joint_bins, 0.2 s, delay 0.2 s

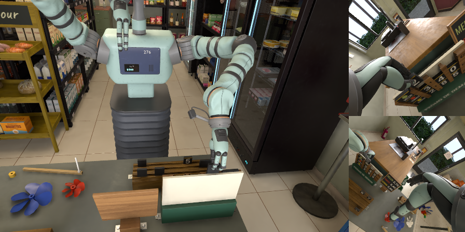R joints 140 55 -85 103 -109 104 -135, 403 -40 540, 0 0 -100, 100 0 0, 81, tips 13 -10 103, 18 89 104, 3 90 105. L joints 100 58 -105 85 85 -49 79, 630 218 239, 4 -5 -100, -100 -4 -4, 5, tips 13 -30 104, 18 -47 105, 3 -48 105. Torso joints 301. Base. Camera 1074 8 701, -83 14 -53, 14 99 5

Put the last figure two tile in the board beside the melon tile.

128 128 128 128 128 128 128 255 128 128 128 128 128 128 128 128 128 126 127 128 127 126 129 129 26 128 129 128 128 126 128 128 127 128 128 128 128 128
